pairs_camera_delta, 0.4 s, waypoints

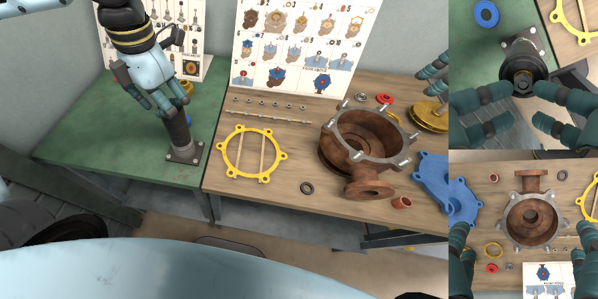R 365 -90 254, 0 53 85, -98 -18 11, 112, tips 19 -66 131, 19 66 131, -19 66 131, -19 -66 131. L -127 -82 373, 0 53 85, 80 50 -31, 17, tips 19 16 109, 19 -17 109, -19 -17 109, -19 17 109. Base. Camera 1288, 0 -53 -85

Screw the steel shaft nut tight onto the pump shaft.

R: position x=+0 y=+0 z=+0 index index_x=+0 index_y=+0 index_z=+0 | L: position x=-1 y=-1 z=+0 rotation rx=-0.1 ry=+1.2 rz=+2.0 grip=-12 thumb thumb_x=+0 thumb_y=-7 thumb_z=+0 index index_x=+0 index_y=+6 index_z=+0 middle middle_x=+0 middle_y=+5 middle_z=+1 ring ring_x=+0 ring_y=-6 ring_z=+1 | base forward=+0 left=+0 turn_left=+0.0
